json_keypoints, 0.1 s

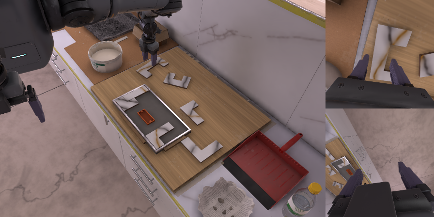R 319 34 485, 0 0 -100, 0 -100 0, 94. L -263 577 59, 0 0 -100, 92 38 0, 54. Base. Camera 804 187 975, -60 26 -76, 40 92 0
{"right": {"points": [318.5, 34.3, 605.1, 318.5, 91.3, 485.0, 318.5, -22.7, 485.1]}, "left": {"points": [-262.5, 577.5, 178.7, -228.4, 591.5, 58.6, -296.9, 563.1, 58.8]}, "base": [0.0, 0.0, 0.000]}

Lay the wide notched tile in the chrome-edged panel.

{"right": {"points": [318.5, 34.4, 604.7, 318.5, 91.4, 484.7, 318.5, -22.6, 484.8]}, "left": {"points": [-262.5, 578.0, 161.2, -228.4, 592.0, 41.2, -296.8, 563.7, 41.2]}, "base": [-0.2, 0.0, 0.000]}
